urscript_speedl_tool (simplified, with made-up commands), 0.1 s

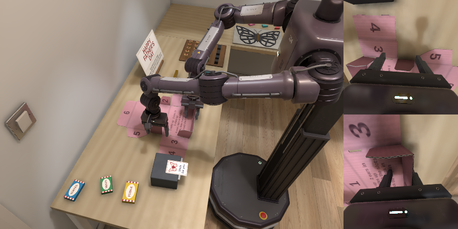R 125 923 840, 0 98 -17, 98 -4 -19, 47. L -48 890 703, 12 99 -2, -96 12 25, 84. Base. Camera 939, 2 74 68, 100 -2 0

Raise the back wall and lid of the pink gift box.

right: speedl(in_tool([0.000, 0.000, 0.000, 0.00, 0.00, 0.00]), a=5)
right: rq_move(144)
left: speedl(in_tool([0.003, -0.005, -0.001, 0.07, 0.04, -0.22]), a=5)
left: rq_move(15)
set_base([0.000, 0.000, 0.00])
